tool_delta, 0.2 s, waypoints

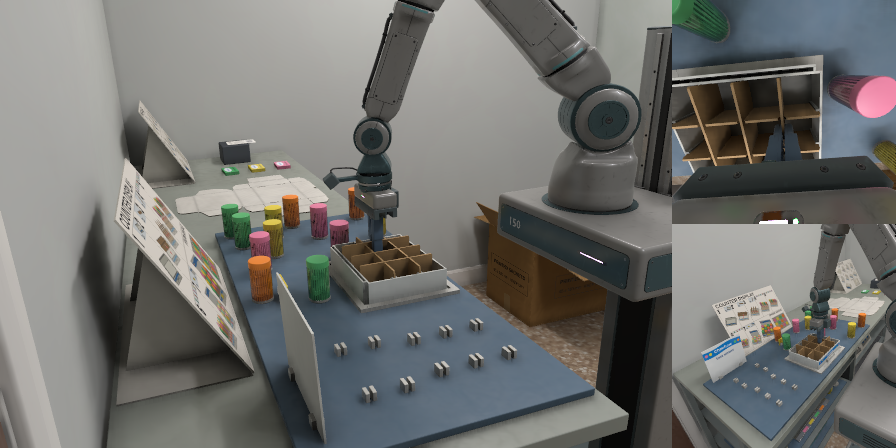R 62 403 1037, 0 100 0, -31 0 95, 2. Camera 467, -2 32 95, 100 5 0

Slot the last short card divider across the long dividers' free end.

R500500503500500500498
